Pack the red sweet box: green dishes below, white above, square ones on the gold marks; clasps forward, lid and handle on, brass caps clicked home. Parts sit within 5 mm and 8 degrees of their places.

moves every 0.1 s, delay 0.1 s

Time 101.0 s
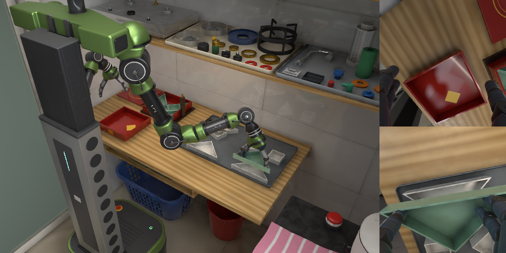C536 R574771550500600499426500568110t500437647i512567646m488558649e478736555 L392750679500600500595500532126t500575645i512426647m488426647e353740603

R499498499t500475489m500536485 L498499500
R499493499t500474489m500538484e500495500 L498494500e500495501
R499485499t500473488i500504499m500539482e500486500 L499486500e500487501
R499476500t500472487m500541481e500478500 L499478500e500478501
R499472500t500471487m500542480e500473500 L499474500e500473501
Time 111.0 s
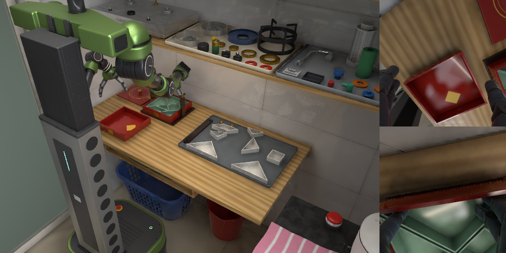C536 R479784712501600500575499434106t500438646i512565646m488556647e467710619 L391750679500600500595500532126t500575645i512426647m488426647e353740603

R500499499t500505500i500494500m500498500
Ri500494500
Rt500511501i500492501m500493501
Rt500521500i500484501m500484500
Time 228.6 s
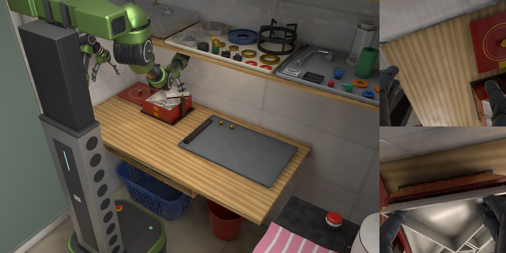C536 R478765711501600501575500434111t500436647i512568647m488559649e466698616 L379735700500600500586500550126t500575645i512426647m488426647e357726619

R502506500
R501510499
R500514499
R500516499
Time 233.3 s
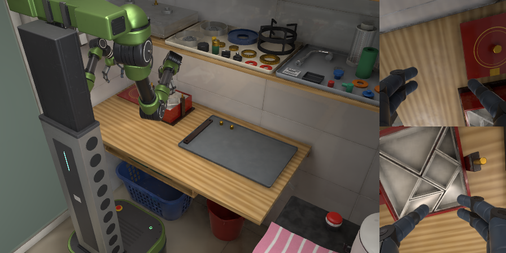C536 R467749674501600502568501427040t500472645i512529646m488529646e455721581 L391744710499600499582502558073t500546646i512455647m488455647e359726624

R480498416499506500500t500496501i500500501m500501501 L523521526500493500500t500488500i500512500m500512500
R480502418499506501500 L522522526500493501500t500497499i500502499m500502499
R481504423499505501500 L522522526500493501500t500488497i500509498m500509498
R483504432499504501500 L521522526500492500500t500498500i500501500m500501500
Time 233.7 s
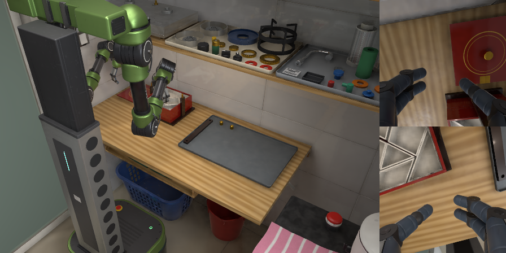C536 R460748648501600501563501422034t500475645i512525646m488525646e448726557 L398752718498600498577503564049t500534646i512467647m488467647e361725630

R486504443499503500500 L521522526500492500500t500489498i500509499m500509499
R489503455499503500500 L521522527500492500500t500500501i500501501m500501501
R492503466 L521522527501493500500t500493499i500505499m500505499
R495502478 L520521526501493500500t500503502i500499501m500499501
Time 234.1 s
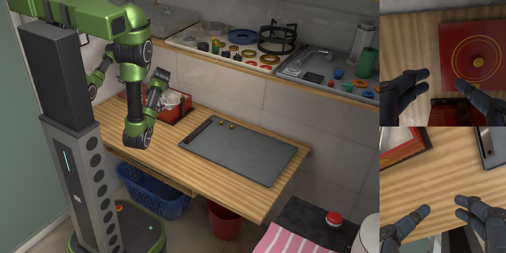C536 R455749629500600501560501420037t500472645i512526647m488526647e442725537 L405759727498600497571504570036t500526644i512473646m488473646e365723637

L519520525501494500500t500503501
L518519523500494500500t500504501
L517517521500495500500
R499499499 L515515519500496500500
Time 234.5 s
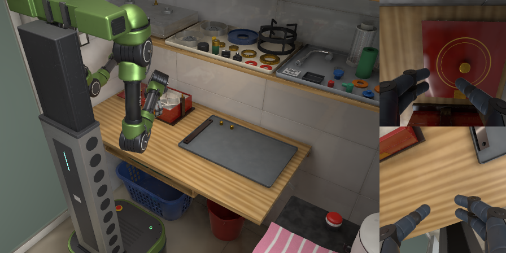C536 R454750624500600500559500419037t500472645i512526647m488526647e440724532 L412766735498600497566504575039t500528646i512472647m488472647e368721644

L513514517500496500500
L512513514
L510511513501497500500
L509510510
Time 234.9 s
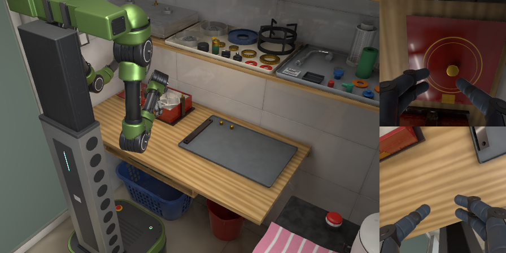C536 R454750624500600500559500419037t500472645i512526647m488526647e440724532 L417771741497600496563505578040t500529646i512472647m488472647e372719650

L507508508
L505505505
hold
hold
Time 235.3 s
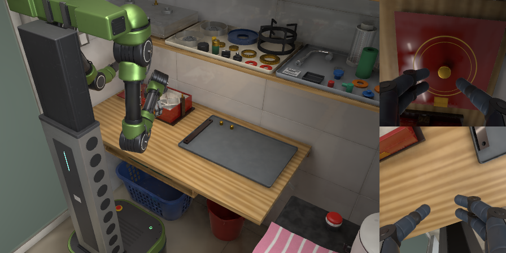C536 R454750624500600500559500419037t500472645i512526647m488526647e440724532 L419774744497600497561504579040t500529646i512472647m488472647e374717653

hold
hold
L500512499
L500524499
L500532498
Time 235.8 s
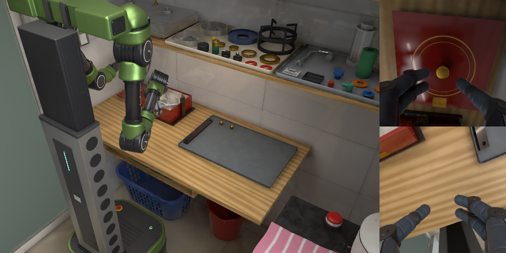C536 R454750624500600500559500419037t500472645i512526647m488526647e440724532 L419775744498600497561504579040t500529646i512472647m488472647e374717653

L500531499
L499522499
L499512499
hold
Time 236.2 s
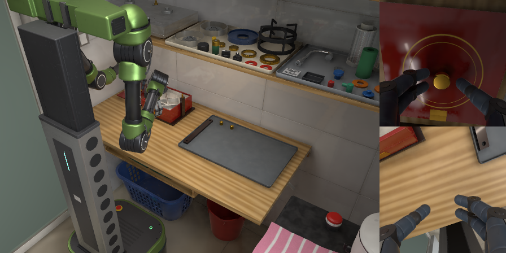C536 R454750624500600500559500419037t500472645i512526647m488526647e440724532 L420784744497600497561504579040t500529646i512472647m488472647e374717654

hold
hold
hold
Lt500495500i500506500m500506500
hold
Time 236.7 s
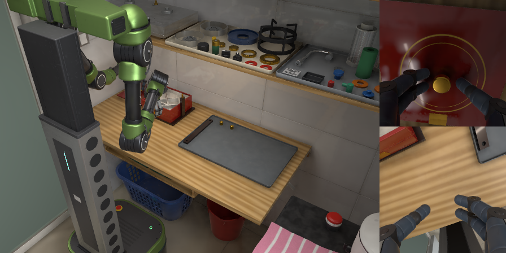C536 R454750624500600500559500419037t500472645i512526647m488526647e440724532 L419786744498600497561504579040t500529646i512472647m488472647e374717654

Lt500495500
L500499499t500495500i500506500m500506500
Lt500495500i500506500m500506500
Lt500495500i500506500m500506500
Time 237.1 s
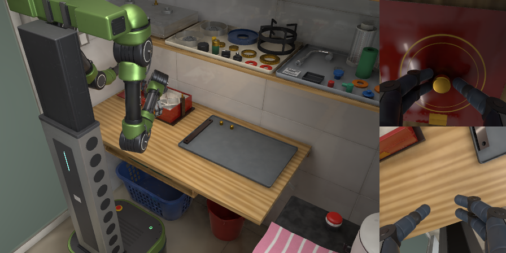C536 R454750624500600500559500419037t500472645i512526647m488526647e440724532 L419786744497600497561504579028t500523646i512478647m488478647e374717654

Lt500495500i500506500m500503500
Lt500499500i500506500m500500499
Li500506499
Lt500493498i500504498m500507498
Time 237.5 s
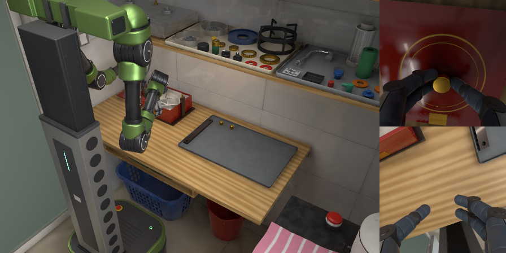C536 R454750624500600500559500419037t500472645i512526647m488526647e440724532 L419786744497600497561504579020t500520646i512484647m488480647e374717654

Lt500484493i500510495m500514495
Lt500479491i500514494m500517494
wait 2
Lm500517494
hold
Lt500480491i500514494m500518494
hold
L500493499t500479491i500515494
L500484499t500479490m500519493
L500474499t500477489i500516493m500520492
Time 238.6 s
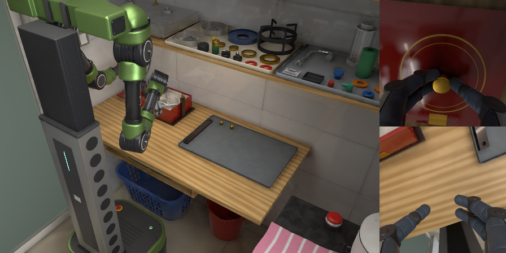C536 R454750624500600500559500419037t500472645i512526647m488526647e440724532 L419786744497600497561504579016t500518645i512486646m488482647e374717654

L500467499t500475488i500518492m500522491
L500469499m500523491
L500478499t500476488
hold
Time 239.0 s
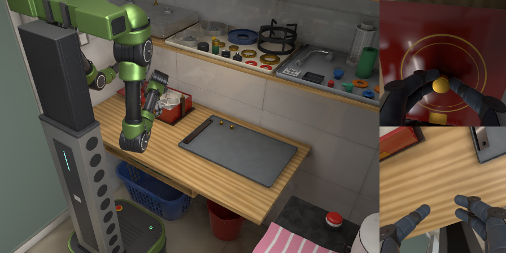C536 R454750624500600500559500419037t500472645i512526647m488526647e440724532 L419778744498600497561504579016t500517645i512486646m488481647e374717653

hold
hold
hold
hold
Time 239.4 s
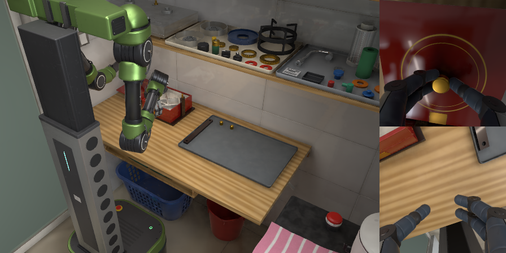C536 R454750624500600500559500419037t500472645i512526647m488526647e440724532 L419775744497600497561504579016t500517644i512486646m488481647e374717653

hold
R500498498 L500495499
R500493499e500494502 L500490499e501492502
R500485499e500485502 L500483499e501484502
R500476499e500477502 L500474499e501476502
R500469498e501474503 L500467499e501472501
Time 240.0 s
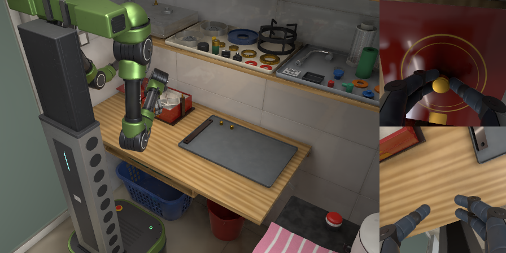C536 R454747624500600500559500419037t500472645i512526647m488526647e440722532 L420772744497600497561504579016t500517644i512486646m488481647e374716653

R499467498e501473504 L499465499e501471501
R499468499e501473503 L499466499e501471501
R500470499e501472503 L499469499e501471501
R500470499e500472502 L500469499e501471501
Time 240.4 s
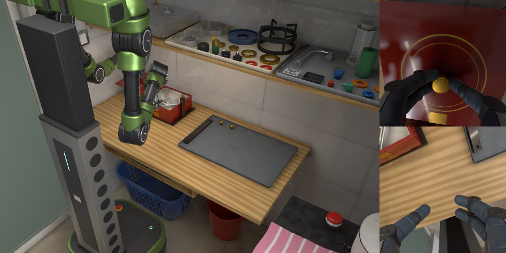C536 R454737624500600500559500419037t500472645i512526647m488526647e441714532 L419762744497600497561504579016t500517644i512486646m488481647e374707653

R500472499e500472502 L500470499e501471501
R500472498e500472501 L500470498e501471501
R500472498e500472501 L500470498e501471501
R500472498e500472501 L500470498e501471501
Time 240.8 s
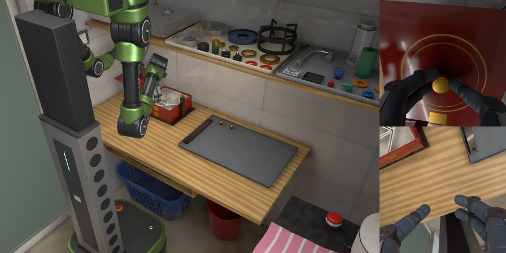C536 R454728624500600500559500419037t500472645i512526647m488526647e441705532 L419753744497600497561504579016t500517644i512486646m488481647e374698653

R499474499e500472501 L500472499t500477489m500524490e501471502
R499481499e500474499 L500479499e501473502
L500487499
R500495498
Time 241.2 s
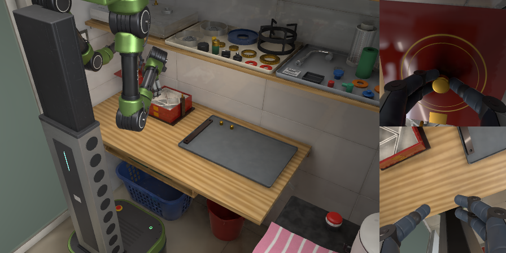C536 R454721624500600500559500419037t500472645i512526647m488526647e441696532 L419746744497600497561504579016t500517644i512486646m488481647e374689653

hold
hold
hold
hold
L498494485500505500500
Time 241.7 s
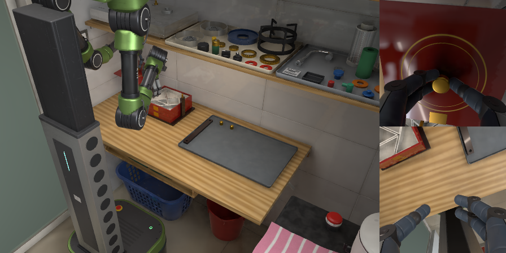C536 R454720624500600500559500419037t500472645i512526647m488526647e440694531 L420745744497600497561504579016t500517644i512486646m488481647e374687653

L498491469500511501500
L505489449500519501500
L516489436500527500500
L532491430499535500500
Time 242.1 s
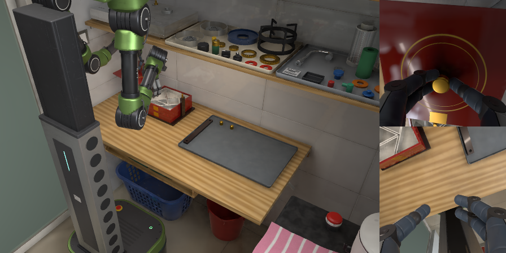C536 R454720624500600500559500419037t500472645i512526647m488526647e440694531 L420743735496600497571504571016t500517644i512486646m488481647e372690647

L547493430499540500500
L557496432499544500500
L562498433499546500500
L563499433499547499500
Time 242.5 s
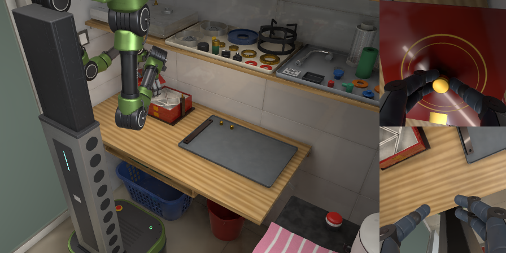C536 R454720624500600500559500419037t500472645i512526647m488526647e440694532 L433742713495600499594505535016t500517644i512486646m488481647e370693637

L563499433499547499500
R499499499 L563498433499546499500
L563498435499545499500
L562498446499543499500
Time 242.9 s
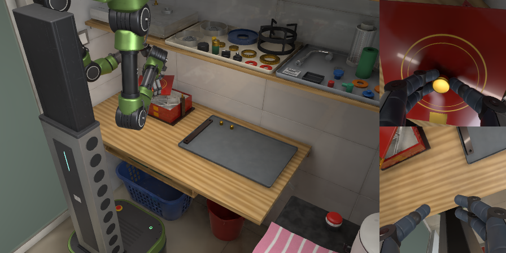C536 R454720624500600500559500419037t500472645i512526647m488526647e440694532 L450742694495600501599505491016t500517644i512486646m488481647e374693634

L557498464499539499500
L538498496499531499500
L516498525499522499500
L500498540
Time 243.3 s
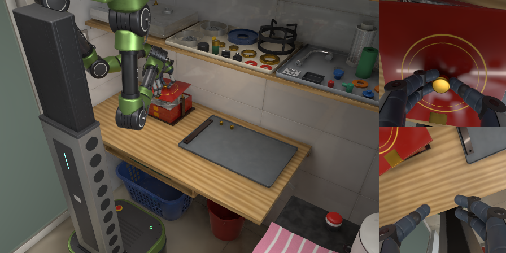C536 R454720624500600500559500419037t500472645i512526647m488526647e440694532 L468742682496600503585505447016t500517644i512486646m488481647e385690637

L493498540500506500500
L493497527
L495497514500501500500
hold
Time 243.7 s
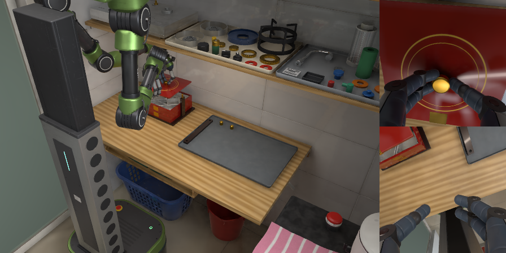C536 R454720624500600500559500419037t500472645i512526647m488526647e440694532 L468742694497600503580504441016t500517644i512486646m488481647e390686645

hold
Lm500524489
hold
hold
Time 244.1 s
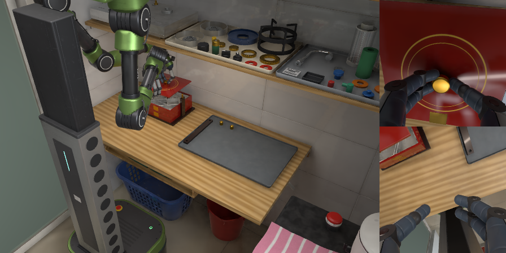C536 R454720624500600500559500419037t500472645i512526647m488526647e440694532 L467742694497600502580504441016t500517644i512486646m488481647e390685646

hold
hold
L498498500
hold
hold
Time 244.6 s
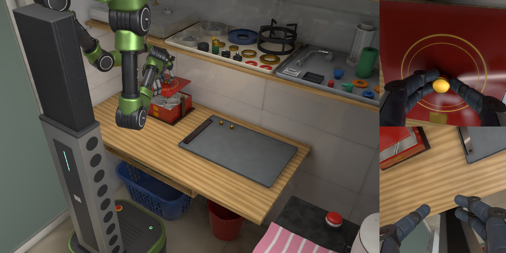C536 R454720624500600500559500419037t500472645i512526647m488526647e440694532 L467742694497600502580504441016t500517644i512486646m488481647e390685646

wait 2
L501500499501500501500
L502502499501499503500
L503503498501499504500
L503505498501499504500
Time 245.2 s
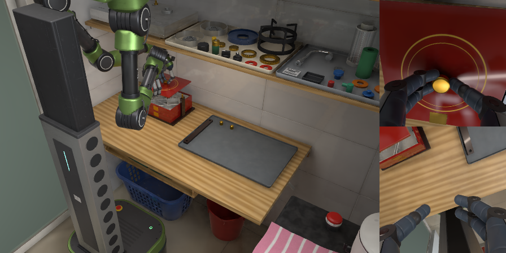C536 R454720624500600500559500419037t500472645i512526647m488526647e440694532 L467743695496600503580505441016t500517644i512486646m488481647e391685646

L502507499500499502500
L500511500499500499500
L499513500498500497500
L498514499498500497500
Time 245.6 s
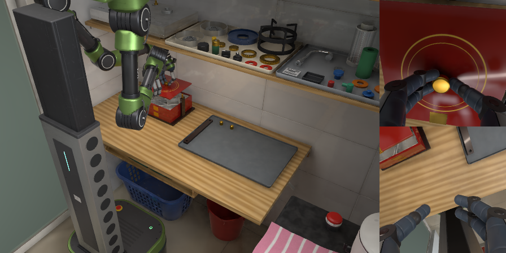C536 R454720624500600500559500419037t500472645i512526647m488526647e440694532 L468745694493600503581508442016t500517644i512486646m488482647e392684647

L499513499
L500511499499500498500
L500508499
L499507499
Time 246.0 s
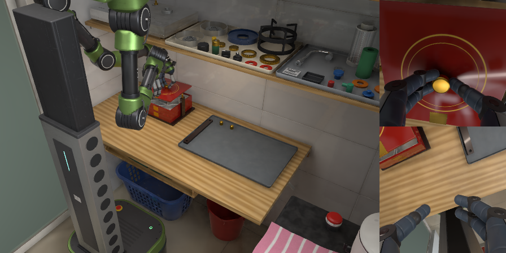C536 R454720624500600500559500419037t500472645i512526647m488526647e440694532 L468750694495600501581505441016t500517644i512486646m488481647e392684647

L497505500
L496503501
L496502501
L497503500t500478490m500525488
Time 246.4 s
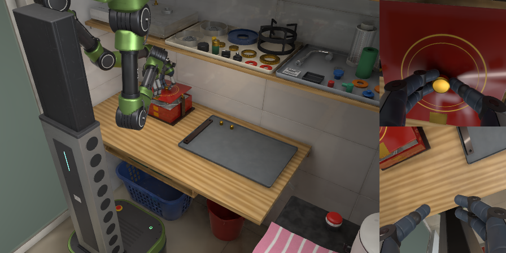C536 R454720624500600500559500419037t500472645i512526647m488526647e440694532 L468753695496600501581504441016t500517644i512486646m488481647e392684648

L498504500
L499506499
L500507499501500502500
L501509498502500503500
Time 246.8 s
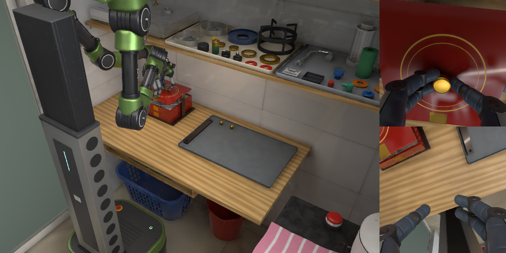C536 R454720624500600500559500419037t500472645i512526647m488526647e440694532 L468754695496600501581504441016t500518645i512487646m488483646e392684648

L502511498502500503500
L502512498502500503500
L501512498502500502500
L500510498
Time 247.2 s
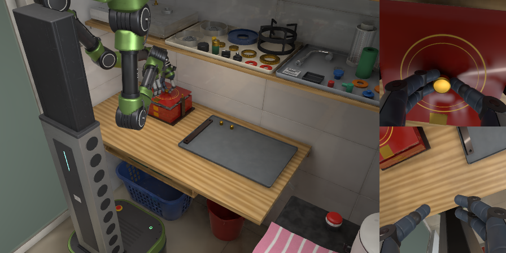C536 R454720624500600500559500419037t500472645i512526647m488526647e440694532 L468758695493600503581507441016t500518645i512487646m488483646e394683648

L500509499
L499507499
L499506499
L499505499
